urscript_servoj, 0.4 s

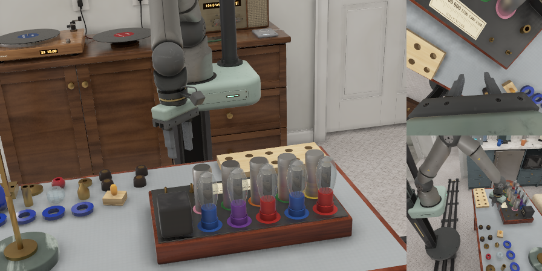R joints 20 35 11 106 -6 38 -46, 543 -94 118, 4 3 -100, 64 -77 0, 46. Torso joints 509. Base. Camera 1767 -186 675, -91 11 -39, 15 99 -7
servoj([0.3471, 0.6039, 0.1845, 1.8481, -0.1023, 0.6715, -0.8076])
rq_move(148)
set_torso([0.509])
set_base([0.000, 0.000, 0.0000])

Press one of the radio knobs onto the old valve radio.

servoj([0.4837, 0.6213, 0.1340, 1.9295, -0.1283, 0.5980, -0.9022])
